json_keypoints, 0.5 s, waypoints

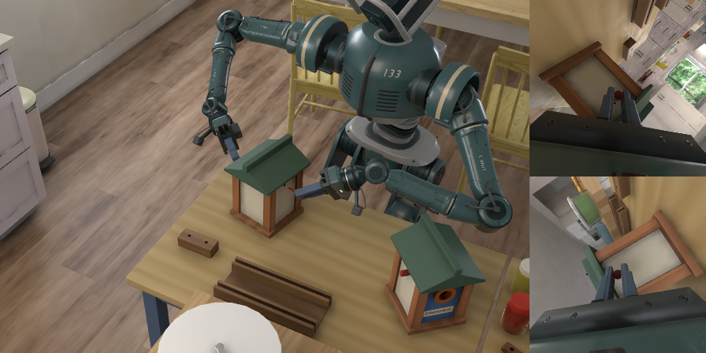R 418 -230 139, 51 85 -16, -31 1 -95, 13. L 422 3 140, 55 -72 -42, 59 -2 81, 13. Base. Camera 1513 751 1304, -60 -48 -64, -63 77 1
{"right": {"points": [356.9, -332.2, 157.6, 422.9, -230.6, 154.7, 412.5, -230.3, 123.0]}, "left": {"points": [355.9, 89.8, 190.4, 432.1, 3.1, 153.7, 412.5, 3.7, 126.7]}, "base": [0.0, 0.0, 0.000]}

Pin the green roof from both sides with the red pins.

{"right": {"points": [356.5, -328.3, 158.0, 420.4, -226.7, 148.8, 414.2, -226.5, 129.7]}, "left": {"points": [356.6, 84.7, 190.6, 428.4, -2.2, 148.2, 416.6, -1.9, 132.1]}, "base": [0.0, -0.2, 0.000]}
